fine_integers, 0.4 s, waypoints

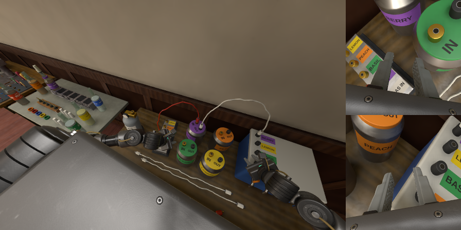R 503 -232 979, 69 23 -69, 64 -63 44, 31. L 421 195 957, 60 -22 -77, -68 -65 -35, 31. Base. Camera 117 36 1610, 56 30 -77, 47 -88 0
50264,-23163,97898,24552,12906,11832,3108,42096,19501,95723,-25766,12833,-10394,3108,0,0,0

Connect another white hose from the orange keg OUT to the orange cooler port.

39689,-21381,93255,22260,15727,6548,3108,33701,25353,89970,-23798,15174,-5513,3108,-4,0,-2
